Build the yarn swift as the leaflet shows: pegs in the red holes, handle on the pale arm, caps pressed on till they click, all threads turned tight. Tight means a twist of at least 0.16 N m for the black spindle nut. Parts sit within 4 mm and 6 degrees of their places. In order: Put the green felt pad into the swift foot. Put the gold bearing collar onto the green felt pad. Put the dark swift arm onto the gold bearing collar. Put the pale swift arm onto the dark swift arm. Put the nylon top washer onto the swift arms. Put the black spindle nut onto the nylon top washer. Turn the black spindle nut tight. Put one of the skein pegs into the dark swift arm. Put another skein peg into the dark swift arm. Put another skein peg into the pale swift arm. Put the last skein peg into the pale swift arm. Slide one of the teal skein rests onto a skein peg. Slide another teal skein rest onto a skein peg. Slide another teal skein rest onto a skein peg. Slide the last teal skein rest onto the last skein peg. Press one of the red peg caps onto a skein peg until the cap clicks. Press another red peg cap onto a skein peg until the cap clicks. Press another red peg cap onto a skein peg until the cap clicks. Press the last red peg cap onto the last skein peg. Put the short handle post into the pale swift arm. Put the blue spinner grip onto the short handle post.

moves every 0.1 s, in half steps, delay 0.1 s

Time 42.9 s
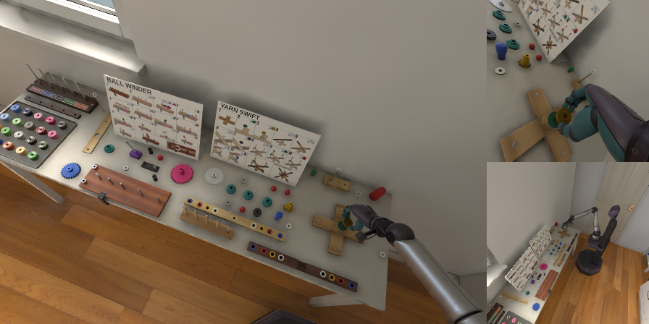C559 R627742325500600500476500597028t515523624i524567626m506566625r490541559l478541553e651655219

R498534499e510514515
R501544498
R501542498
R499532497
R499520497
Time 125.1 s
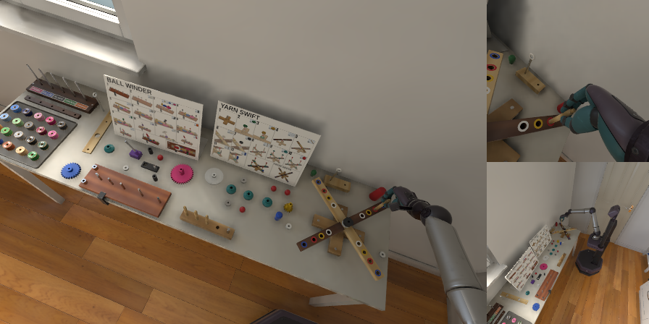C559 R662728341500600506515494599003t515538625i524556626m506556626r490542558l478541553e635649230

hold
hold
hold
Rt500504499i500497499m500499499
Rt501500500i500499500m500499500
Rt500498500i500502500m500502500
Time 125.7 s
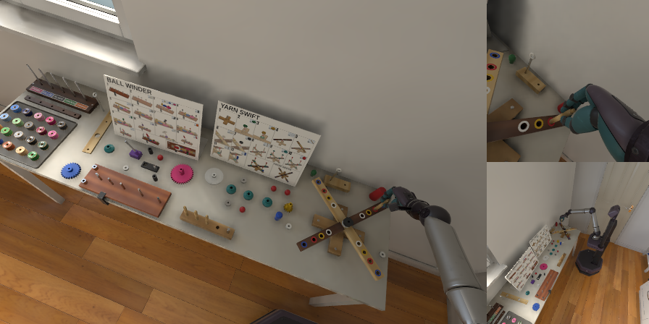C559 R662728341500600506515494599003t515538625i524557626m506556626r490542558l478541553e635649231

Rt500496500i500505500m500504500
Rt500490500i501512500m500511500r500500502l500500501
Rt500489499i499511499m500512499
Rt500492499i499507499m500508499l501497503
Rt500497500i499501500m500503500r500500502l501498504
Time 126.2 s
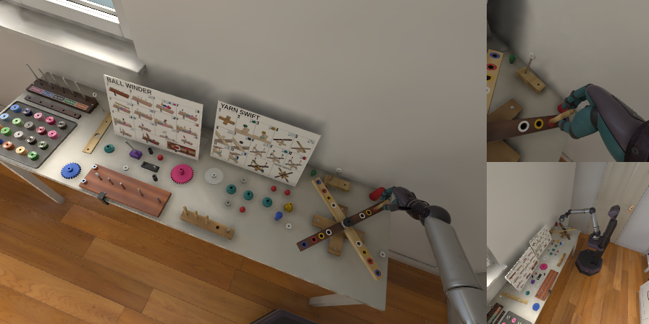C559 R662728341500600506515494599025t515528625i524568626m506567625r490542560l478541554e635649231

Ri500499500l500499503
Rm500499500r500500502l500500502
Rr500500502l500500502
hold
Rr500500502l501500502
Rr500500502
hold
Rr500499501
Rr500499501
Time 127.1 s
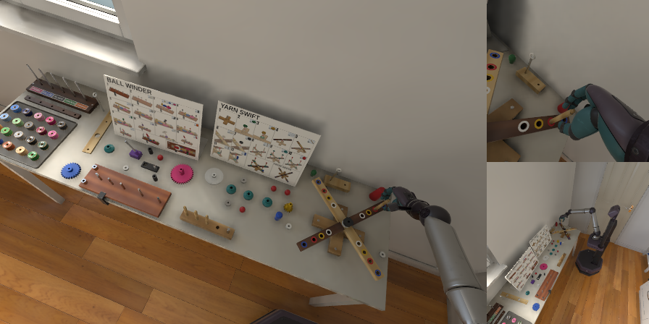C559 R662728341500600506515494599026t515526625i523567625m506567625r490541565l479539559e635649231

R499488497
R499470497
R497442498t500501499i500499500
R490414497
R464410495500498500500m500499500
R422434491500496500500
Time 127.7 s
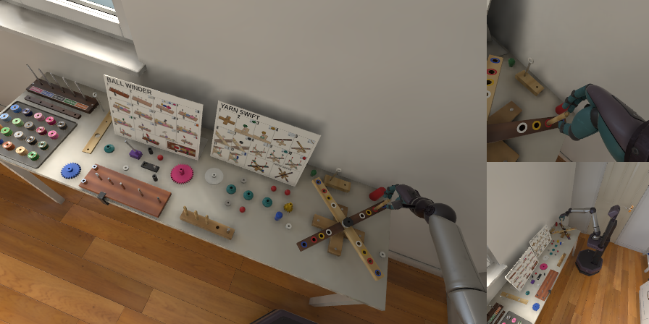C559 R662721341500600506515494599025t515527624i523567625m506567625r490541566l479539559e633647229

R383466489500494500500
R360492485497492501500
R351504484497492501500
R351510484497492501500
R350512483500490500500
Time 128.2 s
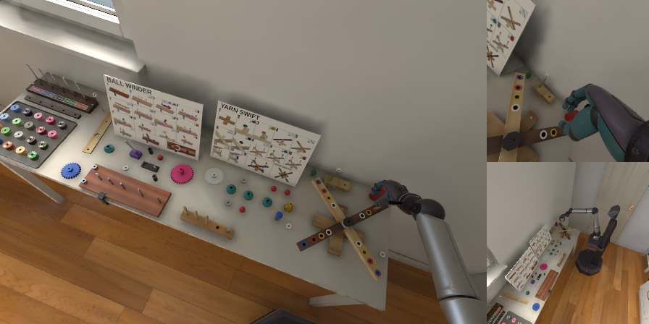C559 R641714339500600505512495599024t515527624i523566625m506566625r490541566l479539559e622642225

R351512484500490500500
R350512483500490500500
R351512484497492501500
R350512483497492501500
R352514483497492501500
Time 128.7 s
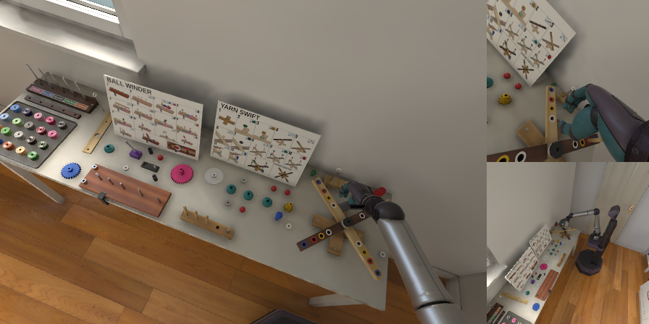C559 R610716336500600505505495600024t515527624i523566625m506566625r490541566l479539559e612639222

R351514482498490499500
R351512484500490500500
R351512484500492500500
R351512484499492502500
R351512484497492501500e468508527
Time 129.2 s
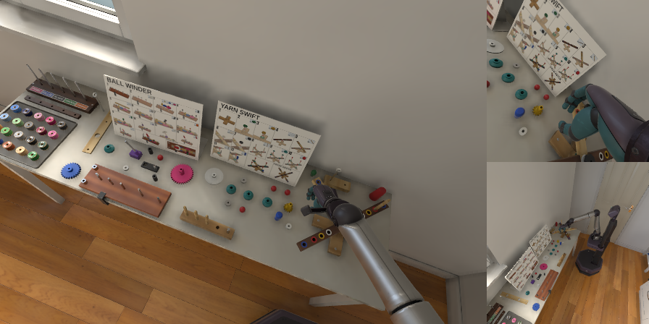C559 R581719334500600503499497600024t515527624i523566625m506566625r490541566l479539559e603638224

R350512483497490501500
R351512482500490500500
R351512482500492500500
R352512483500492500500
R351512484500492500500
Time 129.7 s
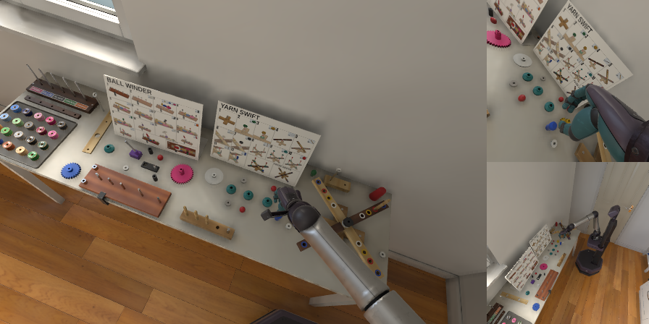C559 R551722331500600502493498600024t515527624i523566625m506566625r490541566l479539559e596640230

R351512484498490499500
R350512483497490501500
R350512483499490502500
R351512484500492500500
R352514483500492500500
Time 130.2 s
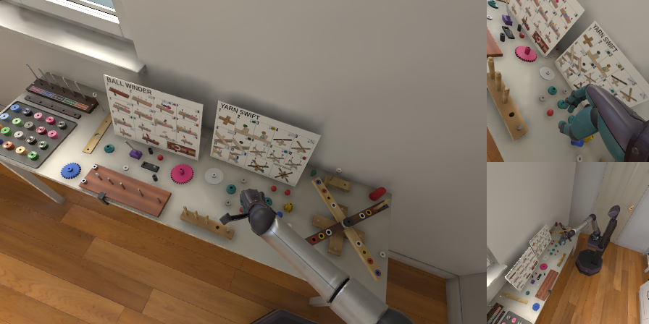C559 R521725329500600500487500599024t515527624i523566625m506566625r490541566l479539559e584646238

R354514484500492500500
R372518485500492500500
R400522488500494500500
R433522491e461536523
Re479522516
